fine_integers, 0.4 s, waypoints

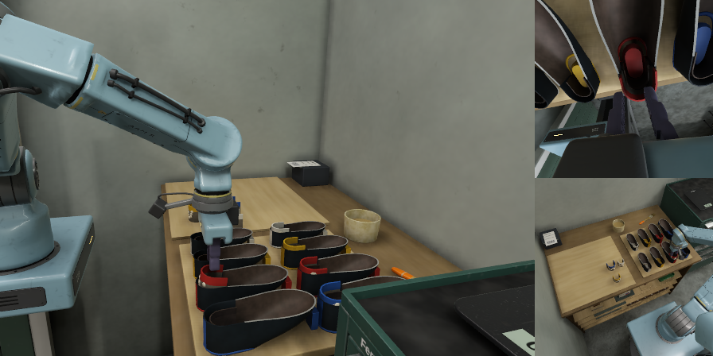R 443 -236 103, -2 -1 -100, -2 -100 2, 26. Camera 357 -820 416, 29 92 -28, 96 -29 3
44299,-23622,10265,31263,-315,-314,2606

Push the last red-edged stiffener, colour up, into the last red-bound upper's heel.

42134,-24998,9987,31271,-311,-331,1348
